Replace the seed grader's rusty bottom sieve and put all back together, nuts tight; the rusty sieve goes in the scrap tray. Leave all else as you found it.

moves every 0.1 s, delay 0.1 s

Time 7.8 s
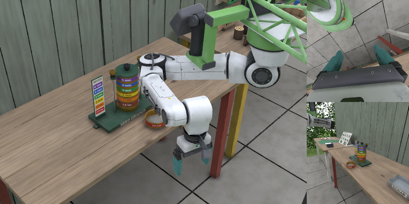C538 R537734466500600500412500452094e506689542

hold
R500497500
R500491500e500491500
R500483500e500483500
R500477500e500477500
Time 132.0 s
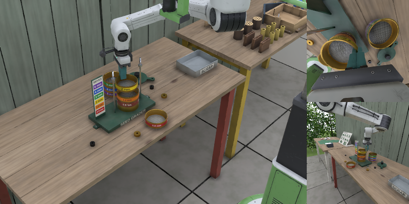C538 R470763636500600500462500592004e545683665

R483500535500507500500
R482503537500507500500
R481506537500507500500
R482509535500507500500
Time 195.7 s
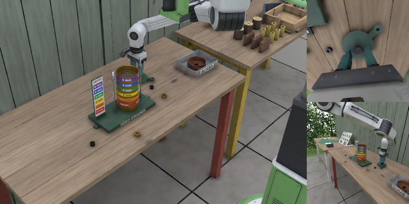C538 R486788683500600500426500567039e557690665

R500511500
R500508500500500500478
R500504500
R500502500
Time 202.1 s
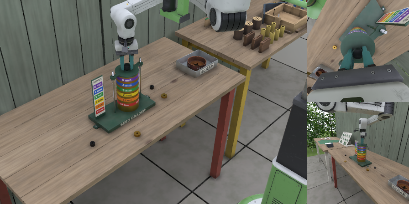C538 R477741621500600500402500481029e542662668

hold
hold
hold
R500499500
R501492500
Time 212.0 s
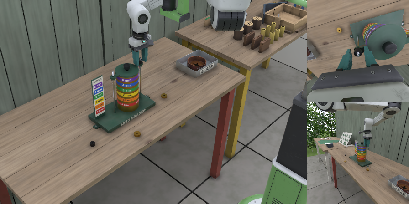C538 R492742635500600500426500433038e561657672

R500485499500498500500
R503481496500496500500
R508482491500495500500
R514492489500495500500
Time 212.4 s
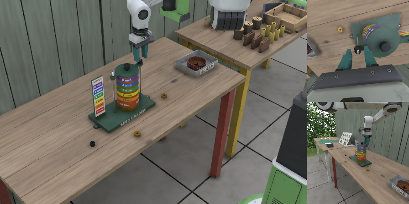C538 R492736634500600500429500430038e561654673

R520505490500495500500
R524519493500495500500
R527530497500495500500
R528538502500496500500e521522500
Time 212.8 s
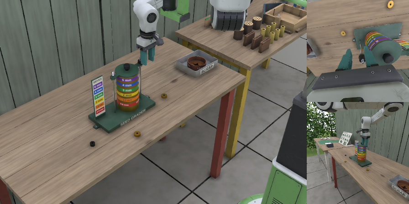C538 R501740631500600500434500425038e566654673

R528544505500496500500e523527499
R525547508500496500500
R522548511500496500500
R519549513500496500500
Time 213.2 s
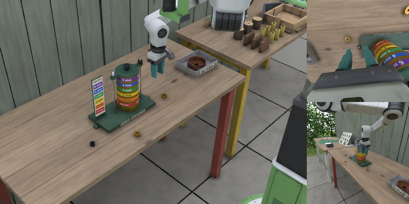C538 R513760633500600500439500421038e576664673

R515550515500497500500
R512548515500497500500e509527494
R510543515500497500500e506524494
R508535513500497500500e503519495
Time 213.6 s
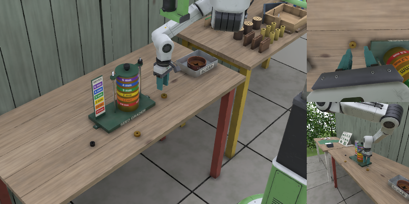C538 R519781640500600500443500418038e581675671

R505526510e501514496
R503517506500498500500e500510497
R502509503
R501504501500499500500
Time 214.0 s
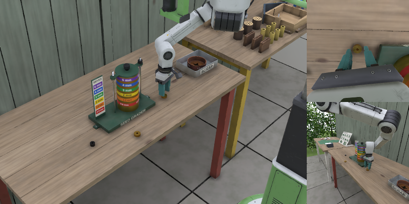C538 R521792644500600499446500416038e581682669

R500502501501499500500
hold
hold
hold
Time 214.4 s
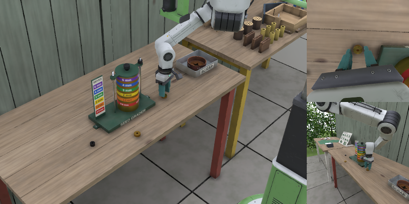C538 R521793644500600500447500415038e581683669

R500502501
R499506501
R499509500
R500509499
R501508499
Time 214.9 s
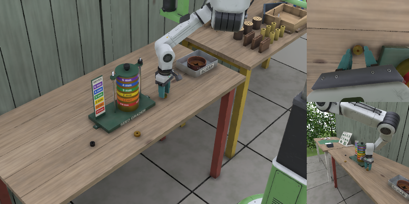C538 R521795644500600500447500415038e580684668

R500506500500500500479
R500503500
R500501500
hold
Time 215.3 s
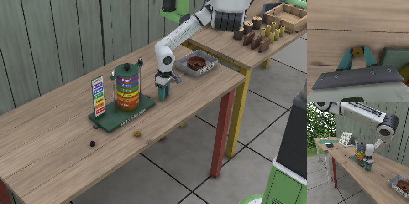C538 R521798644500600500447500415038e580686668

hold
hold
hold
hold
hold
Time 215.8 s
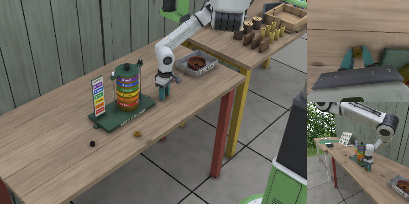C538 R521798644500600500447500415029e580686668

hold
R500491500500499500500
R500481499500497500500
R498470498500496500500e504480506
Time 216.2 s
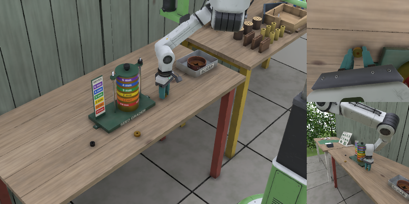C538 R521795644500600500448500415029e580685668

R495462498500496500500
R492455497499495500500
R490452495499495500500
R488449494500495500500e495468505
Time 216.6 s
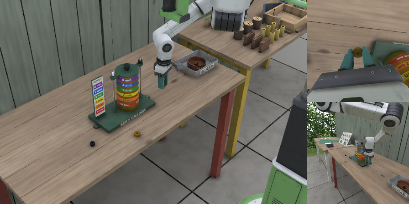C538 R518778643500600500454500411029e580674671

R487448495500494500500
R485448495500494500500
R483448495500495500500
R481450494500495500500
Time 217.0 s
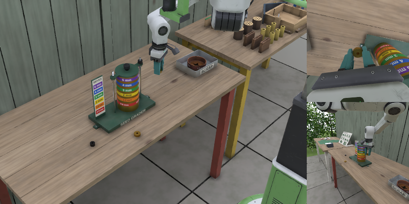C538 R512755641500600500461500408029e578659673

R480453495500495500500
R478458495500496500500
R477464495500496500500
R477474494500496500500
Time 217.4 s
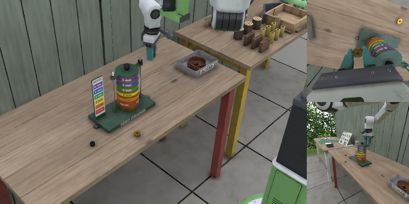C538 R503736638500600500468500405029e572645673

R477484494499496500500
R479496496500497500500
R482505496500498500500
R489507497500498500500
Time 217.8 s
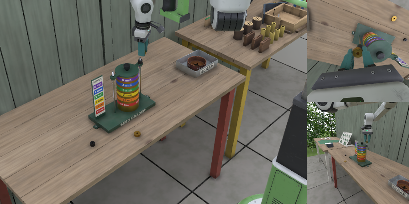C538 R494731636500600500473500404029e563642672

R495505499500498500500
hold
hold
R500500500
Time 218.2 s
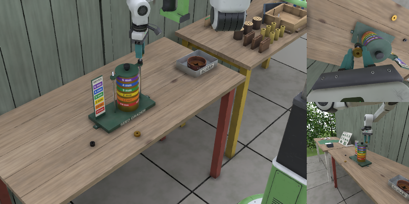C538 R492733635500600500475500403029e560644672

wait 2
R500500500
R500502500
R499503500
R500503500
R500503500
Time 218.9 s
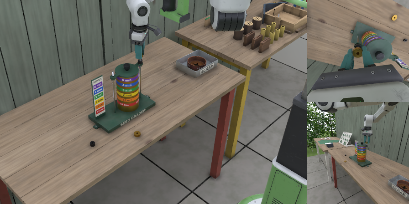C538 R491734636500600500475500403029e559645672

R500504500
R500504500
R500505500
R500506500
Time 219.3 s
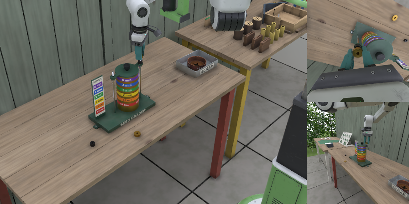C538 R491735635500600500475500403029e559646672

R500504500
hold
hold
R500501500500523500500
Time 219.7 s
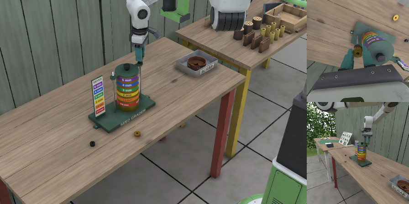C538 R492737635500600500475500403029e559647672

R500501500500545500500
R500501500500554500500e503506501
R500501500500555500500
R500501500500555500500
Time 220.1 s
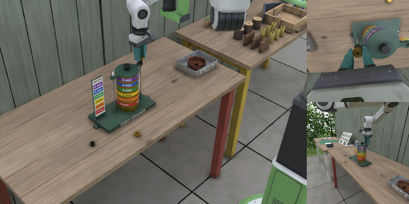C538 R492737635500600500430500429029e559648672

R500501500500555500500
R500501500500555500500
R500501500500555500500
R500501500500555500500
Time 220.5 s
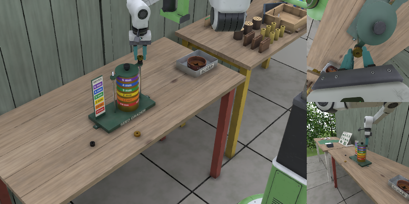C538 R492737635500600500400500503029e560648672

R499501500500555500500
R499501500500555500500
R499501500500555500500
R499501500500555500500
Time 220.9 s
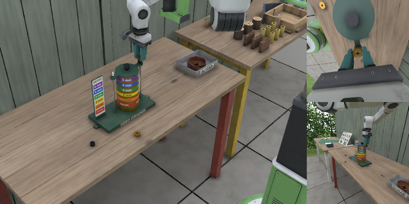C538 R492737635500600500433500575029e560649672

R499501500500555500500
R499501500500555500500
R499501500500555500500e502507501
R499501500500555500500
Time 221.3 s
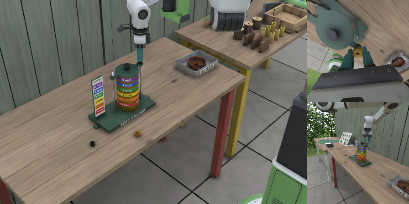C538 R492737635500600500509500600029e560649672

R499501500500555500500
R499501500500555500500
R499501500500555500500
R499501500500555500500
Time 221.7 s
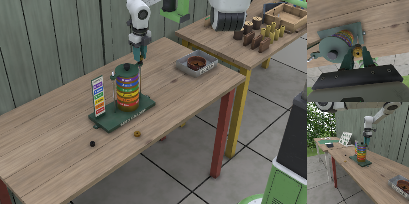C538 R492737635500600500578500562029e560651672

R499501500500555500500
R500501500500555500500
R500501500500553500500
R500501500500544500500
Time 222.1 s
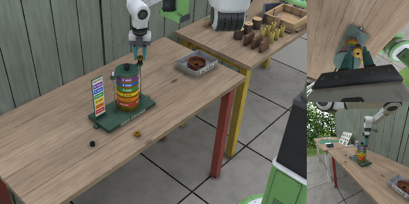C538 R492737635500600500599500486029e560652672

R500501500500533500510
R500501500500518500509
hold
hold
